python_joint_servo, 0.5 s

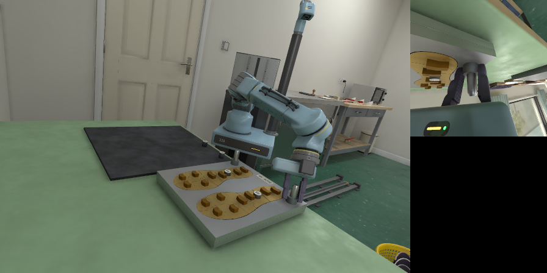R joints -1 74 65 57 -104 72 34, 766 284 46, 45 5 -89, -9 100 0, 26. Torso joints 400. Camera 1356 172 336, -92 -25 -31, -31 94 17
arm.servo_j([-0.024, 1.285, 1.128, 0.991, -1.815, 1.261, 0.591])
arm.gripper.move(0.026)
torso.move(0.400)

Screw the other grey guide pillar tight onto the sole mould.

arm.servo_j([-0.194, 1.304, 0.979, 0.734, -1.824, 1.479, 0.865])
arm.gripper.move(0.000)
